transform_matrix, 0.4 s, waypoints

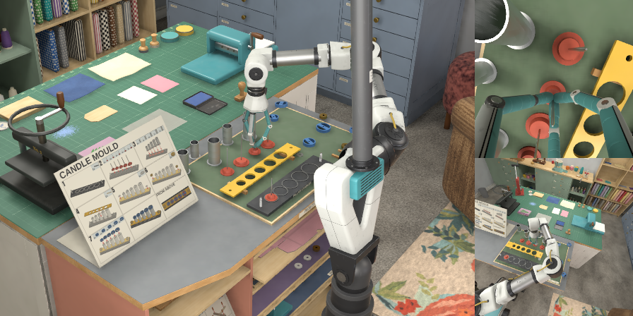R 575 -245 911, 0 0 -100, -98 17 0, 0, tips 0 -7 199, 4 3 199, -5 3 199. Base. Camera -770 1438 2275, 54 -64 -55, -76 -65 1
matrix: -0.174 -0.985 -0.002 0.575 -0.985 0.174 -0.003 -0.245 0.004 0.002 -1.000 0.911; gripper: 0.000; thumb: 0.000 -0.007 0.199; index: 0.004 0.003 0.199; middle: -0.005 0.003 0.199
base: 0.000 0.000 0.000

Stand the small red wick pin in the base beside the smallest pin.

matrix: -0.149 -0.989 -0.002 0.513 -0.989 0.149 -0.001 -0.206 0.002 0.002 -1.000 0.945; thumb: 0.000 -0.003 0.198; index: -0.003 -0.002 0.197; middle: 0.001 0.000 0.197
